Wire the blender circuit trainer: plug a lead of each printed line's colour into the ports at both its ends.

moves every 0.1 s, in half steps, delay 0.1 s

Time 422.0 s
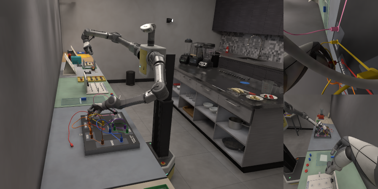C518 R377583816545589494487499401014t516529622i518573623m507547580r489544571e437542871 L413669610433561458555504417000t518460622i520437623m507452568r489453560e542611605

L502508500t504468481
L502506500t504468481
L502506500t504468481
L502506500t504468481
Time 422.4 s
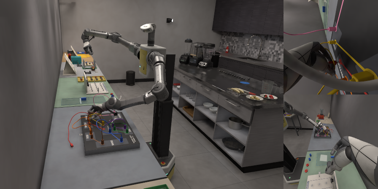C518 R377583816545589494487499401014t516529622i518573623m507547580r489544571e437542871 L413671610433561458555504417000t518460622i520437623m507452568r489453560e542612606

L502506500t504468481
L502506500t504468481
L502504500t504468481
L504504501t504468481
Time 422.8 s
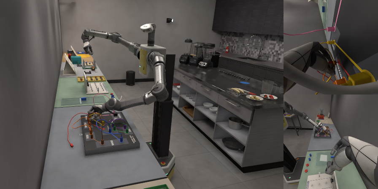C518 R377583816545589494487499401014t516529622i518573623m507547580r489544571e437542871 L413673610433561458555504417000t518460622i519437623m507452568r489453560e542613606

Lt504468481
Lt504468481
Lt504468481
Lt504468481
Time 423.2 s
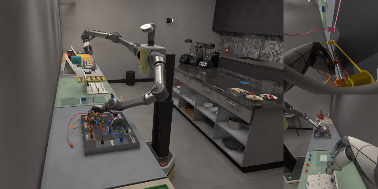C518 R377583816545589494487499401014t516529622i518573623m507547580r489544571e437542871 L413673610433561458555504417000t518460622i519437623m507452568r489453560e542613606

L502508498t504468481
L503516496t504468481
L503522496t504468481
L501524494t504468481
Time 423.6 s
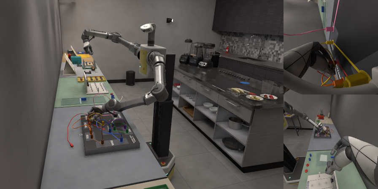C518 R377583816545589493487499401014t516529622i518573623m507547580r489544571e437542871 L413674610432560458555504417000t518460622i519437623m507452568r489453560e542614607

L503528494t504468482
L501528492t504468482
L501524492t504468482i507532478
Lt504468482
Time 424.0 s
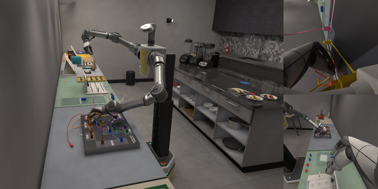C518 R377583816545589493487499401014t516529622i518573623m507547580r489544571e437542870 L412677610432560458555504417000t518459622i519436623m507452568r489453560e541616608

Lt504469482
L503512494t504469482
Lt504469482
L503510494t504468482
L503504496t504468482
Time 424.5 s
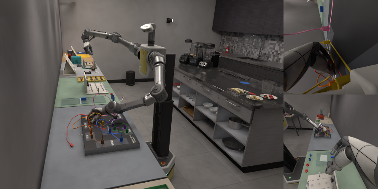C518 R377583816545589493487499401014t516529622i518573623m507547580r489544571e437542870 L413678610432561458555504417000t518460622i519436623m507452568r489453560e541616608

L502498498t504468482
L502496500t504468482
L504494501t504468482
L504498501t504468482
